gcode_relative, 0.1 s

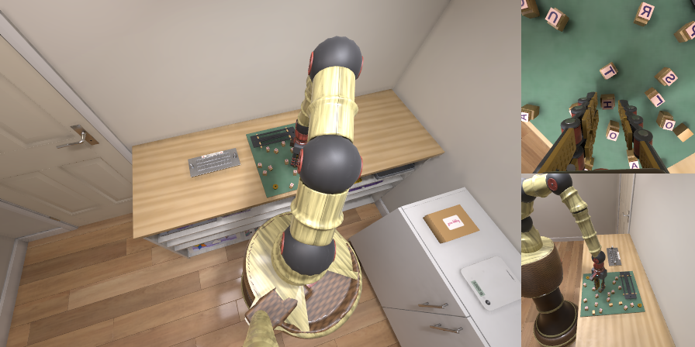R 385 -371 60, 0 0 -100, 55 -83 0, 28. Base. Camera 28 145 1016, 38 -30 -88, -62 -79 0

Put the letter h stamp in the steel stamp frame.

G91 G1 X0.0 Y0.2 Z-4.1
